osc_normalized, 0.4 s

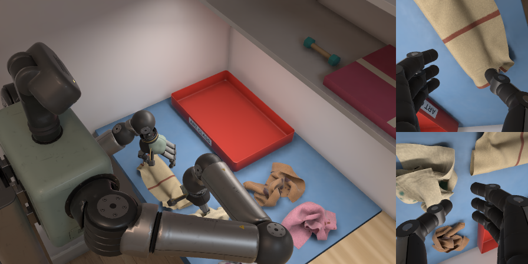R 418 -77 132, 24 30 -93, 6 95 32, 26, tips 0 -23 145, 23 20 147, 0 21 147, -23 21 147. L 426 162 91, 22 2 -98, -76 63 -16, 64, tips 0 42 145, 23 -40 147, 0 -40 146, -23 -40 147. Base. Camera -91 -763 1349, 41 55 -73, 81 -59 1

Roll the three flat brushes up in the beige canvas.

[0.000, 0.000, 0.000, 0.000, 0.000, 0.000, 0.58, 0.000, 0.000, 0.000, 0.000, 0.000, 0.000, 0.000, 0.000, 0.000, 0.000, 0.000, 0.000, 0.026, -0.099, -0.083, -0.055, 0.105, 0.365, -0.02, 0.000, 0.000, 0.000, 0.000, 0.000, 0.000, 0.000, 0.000, 0.000, 0.000, 0.000, 0.000, 0.000, 0.000, 0.000]
